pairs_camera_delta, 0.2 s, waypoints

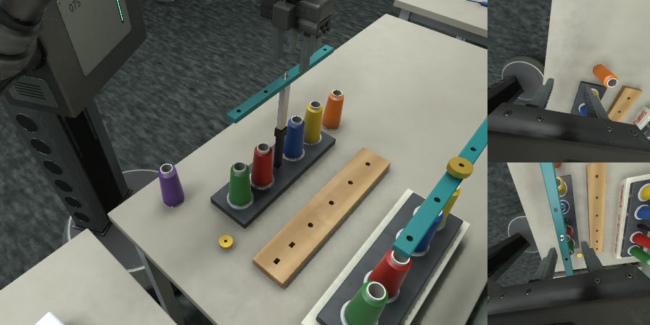R 86 -188 679, 1 67 74, 78 46 -42, 47. L 154 -286 971, 0 67 74, 74 50 -45, 56. Base. Camera 715, 0 -67 -75

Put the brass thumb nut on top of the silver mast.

R: position x=+12 y=+40 z=-20 rotation rx=+0.0 ry=-3.7 rz=-4.1 | L: position x=+1 y=+1 z=+0 rotation rx=-0.1 ry=+0.0 rz=+0.0 | base forward=+0 left=+0 turn_left=+0.0
